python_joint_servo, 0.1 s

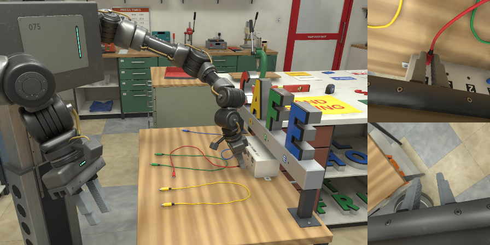R joints 86 45 -92 113 -72 -23 140, 558 -258 253, 39 10 -91, 26 -97 0, 28. L joints 62 40 -87 70 -59 -32 153, 598 413 47, 26 22 -94, -65 76 0, 10. Torso joints 917. Base. Camera 950 -561 637, -50 78 -38, 84 54 0
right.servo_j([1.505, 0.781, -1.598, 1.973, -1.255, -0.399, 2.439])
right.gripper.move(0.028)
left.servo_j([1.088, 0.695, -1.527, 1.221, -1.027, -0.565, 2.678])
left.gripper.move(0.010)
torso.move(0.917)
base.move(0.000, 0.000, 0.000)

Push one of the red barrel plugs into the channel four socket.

right.servo_j([1.506, 0.781, -1.598, 1.974, -1.256, -0.399, 2.441])
left.servo_j([1.089, 0.695, -1.528, 1.215, -1.020, -0.565, 2.670])
left.gripper.move(0.000)
